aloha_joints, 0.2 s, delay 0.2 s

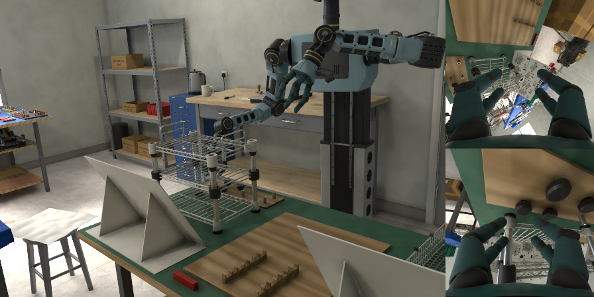R joints -26 16 19 107 44 -51 -124, 411 -370 74, 63 14 -76, -22 98 0, 39, tips 19 -28 131, 19 28 131, -19 28 131, -19 -28 131. L joints 88 45 -78 109 68 -71 -110, 563 96 418, 56 -26 -79, 83 15 53, 54, tips 18 35 131, 19 -35 131, -19 -35 131, -19 35 131. Torso joints 827. Base. Camera 1654 733 627, -74 -62 -26, -62 78 -7
[1.543, 0.787, -1.360, 1.906, 1.194, -1.244, -1.913, 0.48, 0.018, 0.035, 0.131, 0.019, -0.035, 0.131, -0.019, -0.035, 0.131, -0.019, 0.035, 0.131, -0.456, 0.287, 0.338, 1.866, 0.763, -0.887, -2.161, 0.35, 0.019, -0.028, 0.131, 0.019, 0.028, 0.131, -0.019, 0.028, 0.131, -0.019, -0.028, 0.131, 0.827, 0.000, 0.000, 0.000]

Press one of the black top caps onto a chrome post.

[1.543, 0.787, -1.360, 1.907, 1.194, -1.244, -1.912, 0.48, 0.018, 0.035, 0.131, 0.019, -0.035, 0.131, -0.019, -0.035, 0.131, -0.019, 0.035, 0.132, -0.392, 0.272, 0.276, 1.755, 0.732, -0.820, -2.180, 0.35, 0.019, -0.028, 0.131, 0.019, 0.028, 0.131, -0.019, 0.028, 0.131, -0.019, -0.027, 0.131, 0.827, 0.000, 0.000, 0.000]
